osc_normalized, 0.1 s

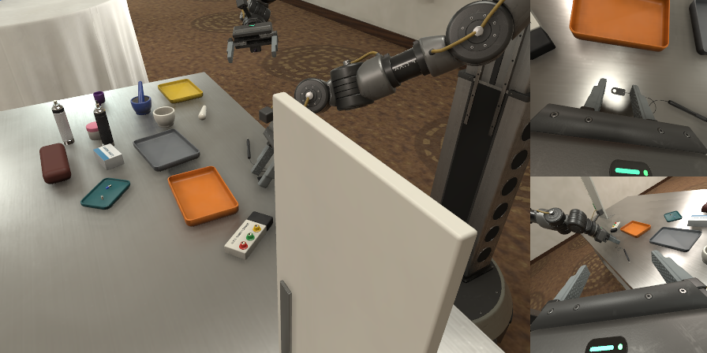R 454 -365 171, 47 84 -28, 85 -52 -12, 110. L 599 -36 16, 58 -10 -81, -16 -99 0, 43. Camera 925 653 531, -36 -74 -56, -89 46 -3

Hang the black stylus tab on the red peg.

[0.000, 0.000, 0.000, 0.000, 0.000, 0.000, -1.00, -0.005, -0.003, -0.001, 0.000, 0.000, 0.000, 0.95]
